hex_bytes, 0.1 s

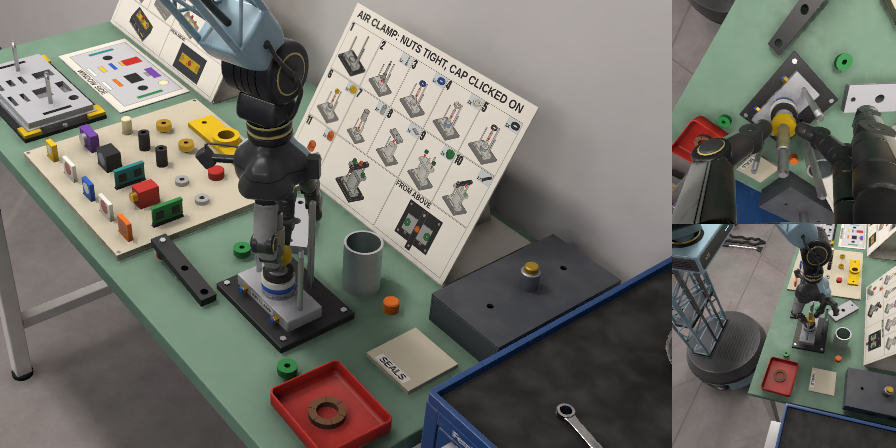R -49 869 1119, 6 100 -2, 22 0 98, 29, tips 0 -28 176, 30 101 174, 0 25 177, -30 95 176. Base. Camera 981, 2 60 80, 100 -4 0

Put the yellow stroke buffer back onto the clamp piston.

803802836800800800E6D800800800800800800800800800800800800800800800
